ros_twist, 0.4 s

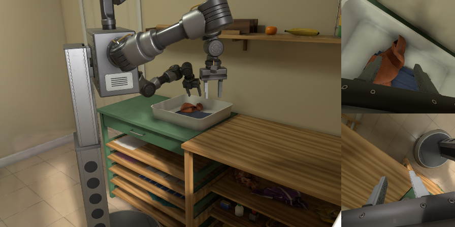R 432 -290 332, 0 0 -100, -98 22 0, 48. L 644 394 130, 34 20 -92, 70 -71 11, 70. Base. Camera -150 -1420 704, 30 89 -34, 94 -33 -4

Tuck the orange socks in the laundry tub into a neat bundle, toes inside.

right_twist: {linear: {x: 0.000, y: 0.000, z: 0.000}, angular: {x: 0.00, y: 0.00, z: 0.00}}
right_gripper: {position: 0.048}
left_twist: {linear: {x: -0.047, y: -0.017, z: 0.010}, angular: {x: -0.23, y: 0.03, z: 0.50}}
left_gripper: {position: 0.070}
cmd_vel: {linear: {x: 0.000, y: 0.000}, angular: {z: 0.000}}
